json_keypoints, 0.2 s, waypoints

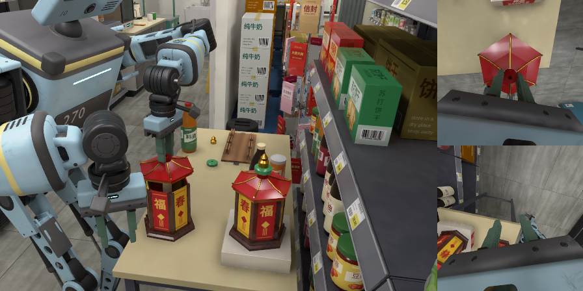R 468 -393 241, 0 0 -100, -80 -60 0, 39. L 399 -57 237, 0 0 -100, -13 -99 0, 27. Base. Camera 810 -840 701, -28 85 -44, 95 32 2
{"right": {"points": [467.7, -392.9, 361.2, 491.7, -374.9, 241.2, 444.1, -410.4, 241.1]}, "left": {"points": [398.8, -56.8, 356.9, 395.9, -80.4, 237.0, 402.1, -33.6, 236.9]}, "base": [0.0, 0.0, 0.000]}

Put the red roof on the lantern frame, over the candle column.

{"right": {"points": [467.9, -393.0, 361.3, 491.9, -375.1, 241.3, 444.3, -410.6, 241.2]}, "left": {"points": [398.8, -56.9, 351.9, 397.6, -67.2, 231.9, 400.2, -46.9, 231.9]}, "base": [-0.1, 0.0, 0.000]}
